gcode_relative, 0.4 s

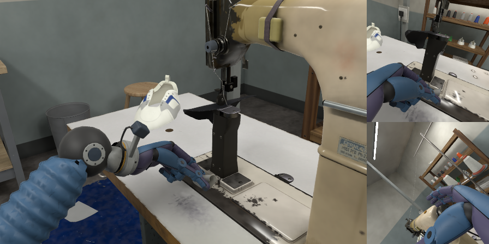R 541 -56 1221, -6 99 12, 100 6 6, 116, tips 15 -27 139, 23 111 142, 6 111 142, -11 111 137. L 599 418 808, 55 -60 -58, -73 -68 0, 0, tips 18 -36 144, 14 -52 142, 7 -37 65, -9 -36 57. Camera 271 -14 1176, 51 76 -40, 82 -57 -4

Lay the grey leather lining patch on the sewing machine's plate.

T1 G91 G1 X0.2 Y0.0 Z-0.1
T2 G91 G1 X40.2 Y-76.4 Z1.8 A2.0 B2.1 C9.3 S0.0
T2 M100 (thumb) 0.7 -1.0 0.6
T2 M100 (index) 0.6 0.7 0.4
T2 M100 (middle) -0.6 0.0 0.9
